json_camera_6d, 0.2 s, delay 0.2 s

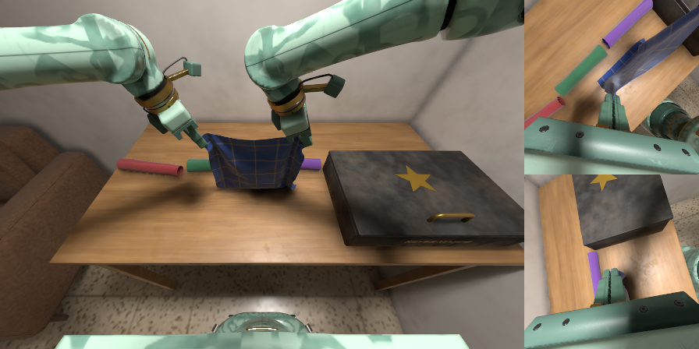R 111 -85 433, 47 44 76, 0 86 -50, 2. L -152 -82 432, 27 46 84, 54 65 -53, 2. Base. Head 0 50. Camera 530, 0 -64 -77
{"right": {"position": [0.111, -0.085, 0.433], "rotation": [0.881, -0.238, -0.410, 0.000, 0.864, -0.503], "gripper": 0.002}, "left": {"position": [-0.152, -0.082, 0.432], "rotation": [0.794, -0.603, 0.073, 0.543, 0.650, -0.532], "gripper": 0.002}, "base": [0.000, 0.000, 0.000], "head": [-0.001, 0.872]}

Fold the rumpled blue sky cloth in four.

{"right": {"position": [0.111, -0.085, 0.433], "rotation": [0.880, -0.238, -0.410, 0.001, 0.866, -0.501], "gripper": 0.000}, "left": {"position": [-0.152, -0.082, 0.432], "rotation": [0.794, -0.603, 0.072, 0.542, 0.651, -0.532], "gripper": 0.001}, "base": [0.000, 0.000, 0.000], "head": [-0.004, 0.872]}
